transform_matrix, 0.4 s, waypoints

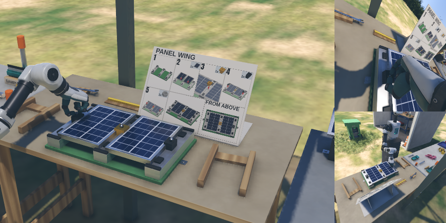R 556 -403 72, 0 1 -100, 90 -43 -1, 2, tips 18 34 105, 18 59 108, 6 43 64, -10 41 57, -21 41 52. Base. Camera -515 -1292 811, 80 39 -47, 44 -90 2
matrix: 0.434 0.901 0.000 0.556 0.901 -0.434 0.013 -0.403 0.012 -0.005 -1.000 0.072; gripper: 0.002; thumb: 0.018 0.034 0.105; index: 0.018 0.059 0.108; middle: 0.006 0.043 0.064; ring: -0.010 0.041 0.057; little: -0.021 0.041 0.052
base: 0.000 0.000 0.000

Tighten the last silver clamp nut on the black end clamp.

matrix: 0.958 0.287 0.002 0.555 0.287 -0.958 0.010 -0.401 0.005 -0.009 -1.000 0.072; gripper: 0.000; thumb: 0.018 0.036 0.104; index: 0.019 0.056 0.106; middle: 0.006 0.044 0.064; ring: -0.011 0.042 0.057
